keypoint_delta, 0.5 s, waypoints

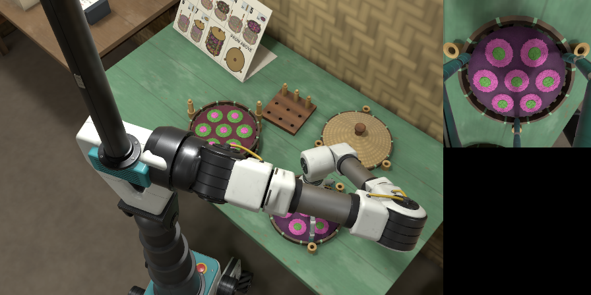R 199 1481 707, 0 100 0, -85 0 -53, 175, tips 0 -111 189, 94 53 189, -94 54 190. Base. Camera 1494, -4 84 54, 100 5 0

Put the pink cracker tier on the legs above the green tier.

R496454504501500498499500501t500475486i530521479m471519479 B500500500
